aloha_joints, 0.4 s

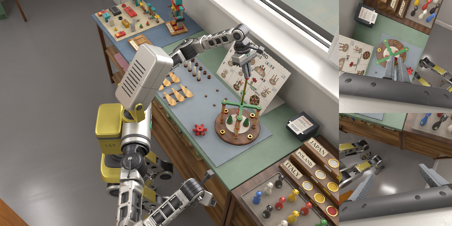R joints 100 95 -70 124 116 -97 -24, 304 -334 290, 17 30 -94, 87 -50 0, 110. L joints 108 31 -66 60 95 -105 -17, 559 198 417, 24 -29 -93, -78 -63 0, 7. Torso joints 360. Base. Camera 225 -881 1508, -2 62 -78, 100 -1 -4
[1.880, 0.546, -1.153, 1.044, 1.653, -1.835, -0.298, 0.06, 1.752, 1.659, -1.224, 2.169, 2.032, -1.697, -0.425, 1.00, 0.360, 0.000, 0.000, 0.000]

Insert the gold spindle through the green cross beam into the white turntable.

[1.853, 0.567, -1.149, 1.086, 1.651, -1.819, -0.285, 0.00, 1.752, 1.659, -1.224, 2.169, 2.032, -1.697, -0.425, 1.00, 0.360, 0.000, 0.000, 0.000]
